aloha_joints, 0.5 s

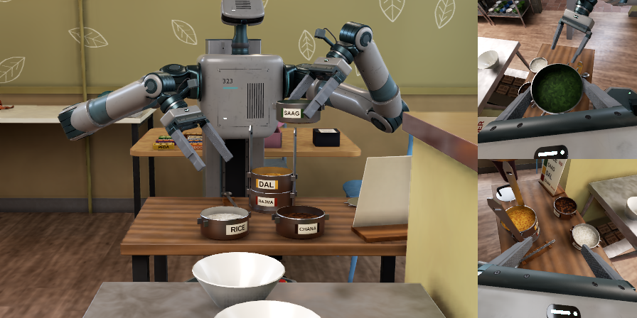R joints 68 49 -54 110 -100 69 3, 678 -177 149, 43 53 -74, 78 -63 0, 128. L joints 76 24 -38 92 -91 96 -17, 671 50 279, 14 -65 -75, -98 -20 0, 117. Torso joints 599. Base. Camera 2217 -369 464, -97 16 -20, 17 99 0
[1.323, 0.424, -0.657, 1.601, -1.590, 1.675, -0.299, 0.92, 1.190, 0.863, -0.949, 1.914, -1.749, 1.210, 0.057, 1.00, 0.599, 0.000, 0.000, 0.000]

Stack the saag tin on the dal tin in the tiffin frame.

[1.304, 0.356, -0.694, 1.765, -1.683, 1.641, -0.059, 0.82, 1.246, 0.618, -0.964, 1.197, -1.500, 1.293, -0.754, 1.00, 0.600, 0.000, 0.000, 0.000]
